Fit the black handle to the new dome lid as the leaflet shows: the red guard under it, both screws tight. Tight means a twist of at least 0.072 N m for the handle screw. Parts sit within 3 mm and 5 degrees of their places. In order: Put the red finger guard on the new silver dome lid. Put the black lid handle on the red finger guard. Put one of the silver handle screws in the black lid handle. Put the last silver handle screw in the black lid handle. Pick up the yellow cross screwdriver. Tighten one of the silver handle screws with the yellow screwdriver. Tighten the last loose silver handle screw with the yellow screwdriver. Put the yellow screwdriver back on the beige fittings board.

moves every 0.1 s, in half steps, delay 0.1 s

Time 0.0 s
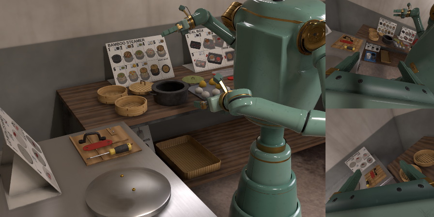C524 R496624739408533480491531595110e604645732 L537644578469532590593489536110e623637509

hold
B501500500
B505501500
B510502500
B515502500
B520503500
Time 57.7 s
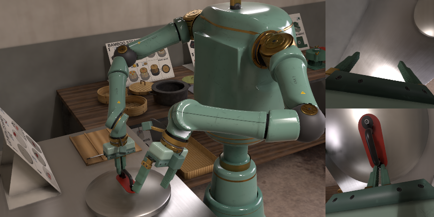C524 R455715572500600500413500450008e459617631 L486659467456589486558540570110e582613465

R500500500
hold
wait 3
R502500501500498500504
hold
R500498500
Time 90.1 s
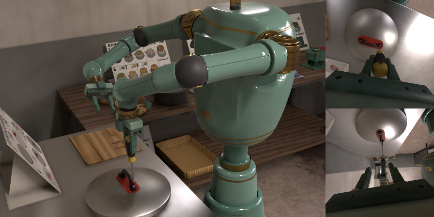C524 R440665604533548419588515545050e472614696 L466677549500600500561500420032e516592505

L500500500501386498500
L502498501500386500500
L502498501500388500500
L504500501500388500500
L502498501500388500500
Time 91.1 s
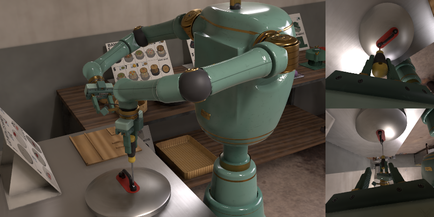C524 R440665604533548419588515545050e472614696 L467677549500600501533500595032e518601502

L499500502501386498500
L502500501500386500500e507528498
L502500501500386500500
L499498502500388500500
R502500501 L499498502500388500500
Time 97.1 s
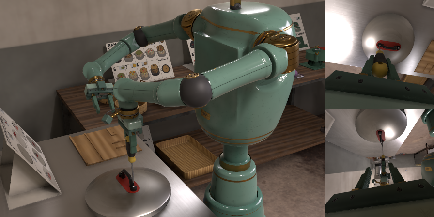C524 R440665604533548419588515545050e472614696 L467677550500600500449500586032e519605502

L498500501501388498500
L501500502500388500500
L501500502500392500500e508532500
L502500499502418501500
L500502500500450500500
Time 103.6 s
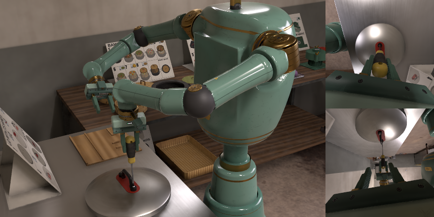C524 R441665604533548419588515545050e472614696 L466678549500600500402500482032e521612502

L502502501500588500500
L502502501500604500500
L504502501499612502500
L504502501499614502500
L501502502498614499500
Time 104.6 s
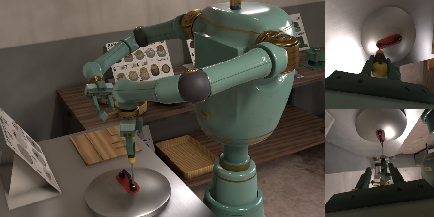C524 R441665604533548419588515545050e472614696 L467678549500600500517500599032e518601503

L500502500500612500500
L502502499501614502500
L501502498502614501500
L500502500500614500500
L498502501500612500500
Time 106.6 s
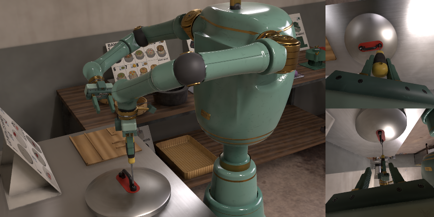C524 R440665604533548419588515545050e472614696 L466678549500600499516499401032e515590507

L502498499502400501500
L503498497502392501500
L502498501500388500500
L500498500501386498500
L502500499502386499500
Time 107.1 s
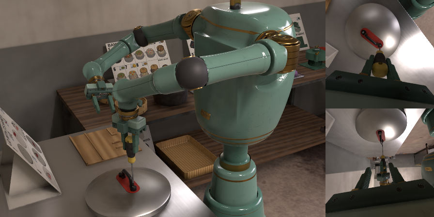C524 R440665604533548419588515545050e472614696 L466677549500600500582500443032e516593505

L501500502500388500500
L502498501500388500500e504518493
L504498501500386500500
L504500501500388500500
L501498502500386500500
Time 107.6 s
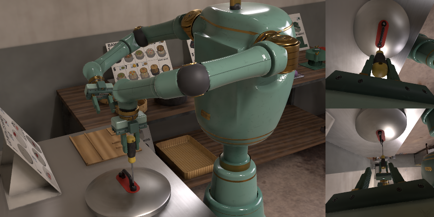C524 R440666604533548419588515545050e472614696 L467677549500600500583500555032e517597503

L502500501502388501500
L501500502500386500500
L499498502501388498500
L498498501501386498500
L502500499502388501500
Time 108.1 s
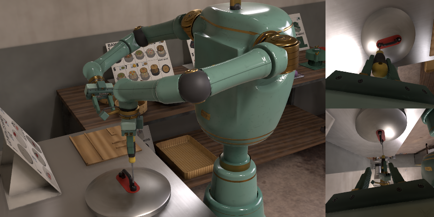C524 R440665604533548419588515545050e472614696 L467677550500600500490500599032e518602502

L500500500500386500500
L498500499501386498500
L501498502500388500500
L500498500500388500500e509530498
L501500498502392501500
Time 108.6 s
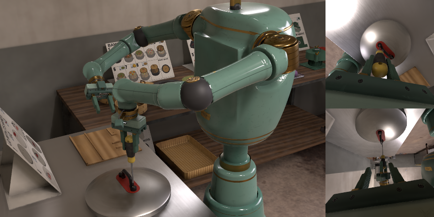C524 R440665604533548419588515545050e472614696 L466677550500600500408500538032e519607502

L502502501500418500500
L502504501500452500500
L500504500500486500500
L502504501500516500500
L502504501500544500500
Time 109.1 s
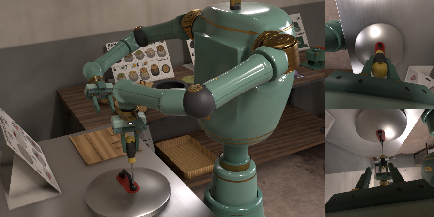C524 R441665604533548419588515545050e472614696 L466678549500600500403500477032e521613502

L502502501500566500500
L502502501500588500500
L502502501500606500500
L502502501500614500500
L503502503498614501500
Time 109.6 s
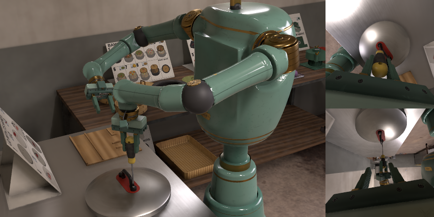C524 R441665604533548419588515545050e472614696 L466678549500600500410500544032e520608502

L503502503498614501500
L502502501500614500500
L498502499501614498500
L502502501500616500500
L502502501500614500500
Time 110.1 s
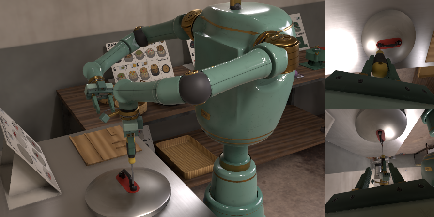C524 R441665604533548419588515545050e472614696 L467678549500600500497500600032e518602503

L500502500500614500500
L500502500500614500500
L501502498502614501500
L501502498502614501500
L500502500500614500500
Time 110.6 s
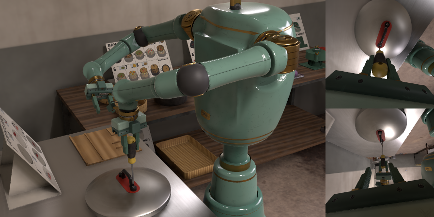C524 R441665604533548419588515545050e472614696 L467678549500600500587500549032e517597504

L502502501499614502500
L502502501499616502500
L499502502500614500500
L499502504498614499500
L499502502500616500500
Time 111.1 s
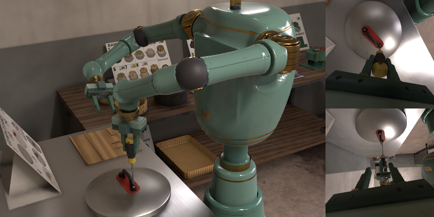C524 R441665604533548419588515545050e472614696 L466678549500600500584500446032e516593505

L499502502500610500500
L499502502500590500500
L499502504500562500500
L500502500502534501500
hold
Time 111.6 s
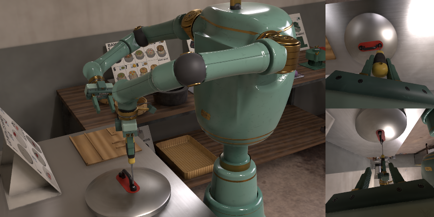C524 R441665604533548419588515545050e472614696 L466678549500600499510499401032e515590507

hold
hold
L501498502500492500500
L501494502500480500500
L502494501502454501500
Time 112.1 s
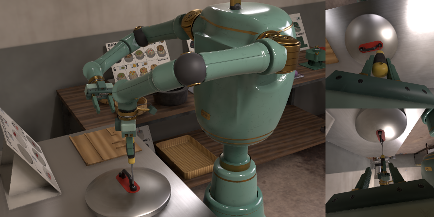C524 R441665604533548419588515545050e472614696 L466678549500600500506500400032e515590507

L502496501502428501500
L502498499502408501500
L501498498502398499500e505514491
L500498500501396498500
L502498501500394500500
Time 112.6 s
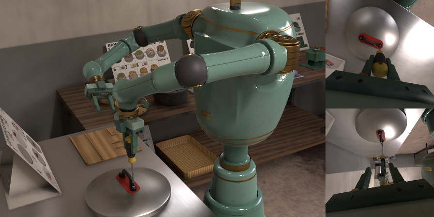C524 R440665604533548419588515545050e472614696 L466677549500600501570500429032e516592505

L502500501500396500500
L504500499502398501500
L502500501500424500500
L502502501500452500500
L500504500500488500500
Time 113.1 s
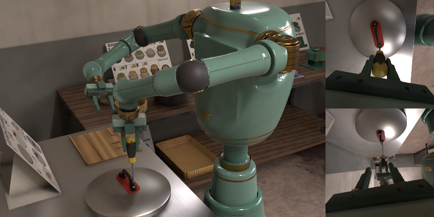C524 R441665604533548419588515545050e472614696 L467678549500600500599500513032e517595504

L501504502500516500500
L501502502500530500500
L501502498502540501500
L501502498502552501500
L499502502500560500500
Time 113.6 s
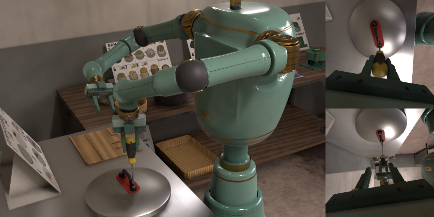C524 R441665604533548419588515545050e472614696 L467678549500600500600500501032e516594504

L499502502500552500500
L499502502500538500500
L501502502500522500500
hold
L502502501502504501500
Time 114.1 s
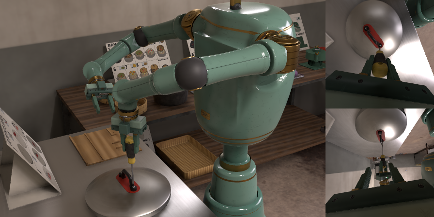C524 R441665604533548419588515545050e472614696 L466678549500600500593500464032e516593505

hold
L502502501502500501500
L502500501502492501500
L502500501502482501500
L501498502500482500500
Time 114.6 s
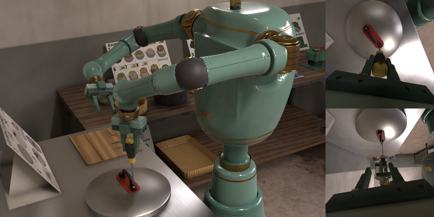C524 R441665604533548419588515545050e472614696 L467678549500600500593500464032e516593505

L501494502500486500500
L499488498502490499500
L498482499502494499500
L502478501500494500500
L504476501
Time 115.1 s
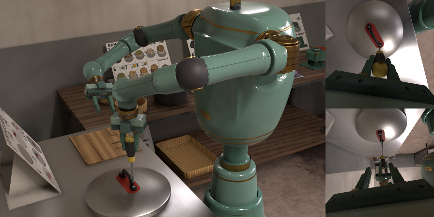C524 R440665604533548419588515545050e472614696 L466676549500600501597500476032e516592504

L500478500500498500500
L500486500
hold
hold
hold
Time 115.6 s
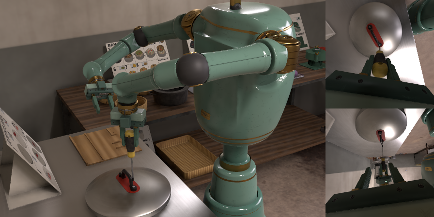C524 R440665604533548419588515545050e472614696 L466672549500600500598500478032e517590504

L499488504500488500500
L495478511500474500500
L490470522500458500500
L484468533500442500500
L477470545500422500500
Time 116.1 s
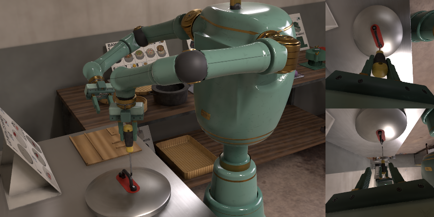C524 R441665604533548419588515545050e472614696 L465667552500600500600500503032e516588506

L472478556500410500500
L469496560500404500500e477524558
L469514558500404500500
L472526548500414500500
L479532538499430502500
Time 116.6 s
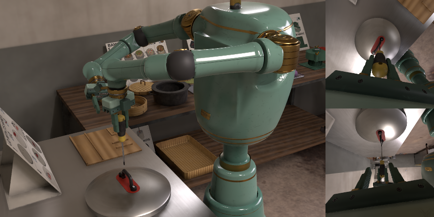C524 R440665604533548419588515545050e472614696 L456666567501600500563500578032e510592520

L487530523499452502500
L495524509501470502500
L501512502501484502500
hold
hold
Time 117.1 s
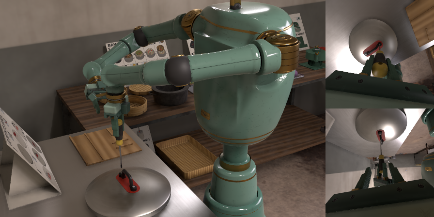C524 R440665604533548419588515545050e472614696 L454672572500600500533500594032e509598527

hold
L500500500500472500500
L500500500500440500500
L498498499501418498500
L498498501501404498500
L501500502500398500500
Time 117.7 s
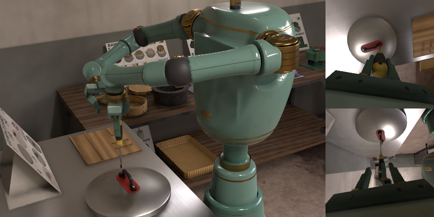C524 R440665604533548419588515545050e472614696 L454672572500600500494500600032e509599528

L500500500500394500500
L500498500500394500500
L499498502500396500500
L502500501500396500500
L500500500500394500500
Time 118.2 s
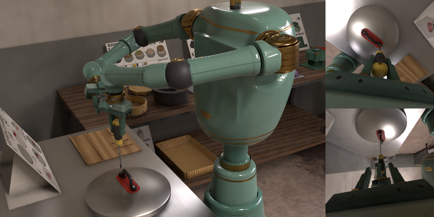C524 R440665604533548419588515545050e472614696 L453672572500600500413500550032e509601528

L500498500500394500500
L499498496502394499500e503522497
L501500498502392501500
L500500500500398500500
L502498501500422500500
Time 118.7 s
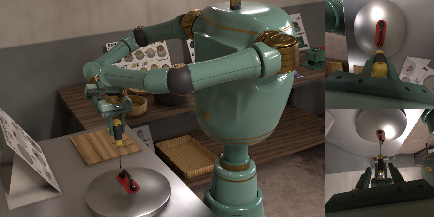C524 R440666604533548419588515545050e472614696 L453672572500600500412500453032e510606527

L502498501500448500500
L502500501500474500500
hold
hold
L500504500500504500500
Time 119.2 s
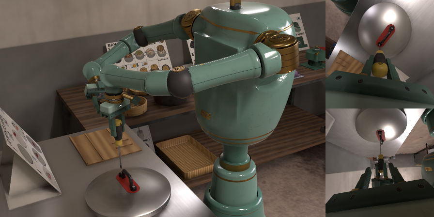C524 R440665604533548419588515545050e472614696 L453672572500600500440500420032e510608528

L500512500500506500500
L502514501500508500500
L500512500500508500500
L500510500500506500500
L502508501500504500500
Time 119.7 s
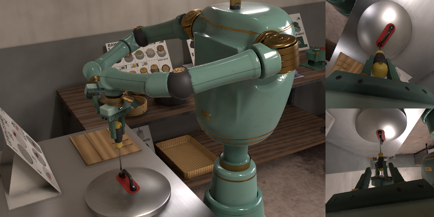C524 R440665604533548419588515545050e472614696 L453675572500600500436500423032e510609529

L502506501
L500504500500502500500
L502502501499506502500
L502504501499514502500
L500504500500536500500
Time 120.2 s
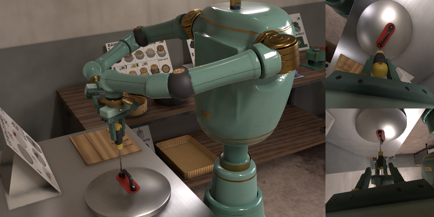C524 R441665604533548419588515545050e472614696 L453677572500600500434500425032e510610529

L500504500500558500500
L502504501499582502500
L502504501499602502500
L500504500500612500500
L501504498500612500500
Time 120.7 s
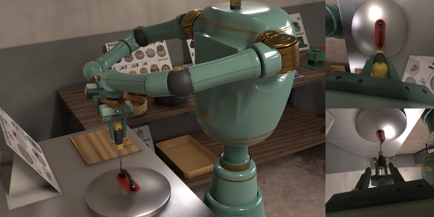C524 R441665604533548419588515545050e472614696 L453677572500600500402500480032e510607529

L502504499499612502500
L502502499499610502500
L501502502498610501500
L502502501498612501500
L499502498500610500500
